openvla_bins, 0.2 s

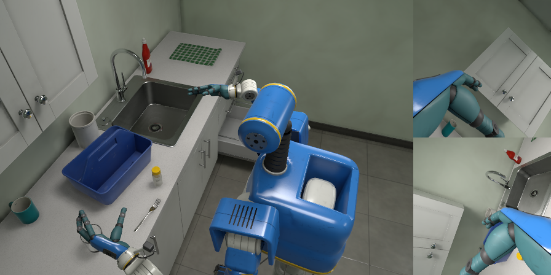R -39 -191 1358, -84 24 -49, -54 -20 82, 96, tips 15 -12 123, 21 106 124, 4 106 125. L -302 221 935, -23 -76 60, 93 -1 36, 96, tips 15 12 123, 21 -106 124, 4 -106 125. Base. Camera 2330, -1 -71 -71

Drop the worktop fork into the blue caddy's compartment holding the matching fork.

129 128 128 128 128 128 255 128 128 128 128 128 128 128 128 128 128 128 128 128 128 128 255 128 128 128 128 128 128 128 128 128 163 130 132
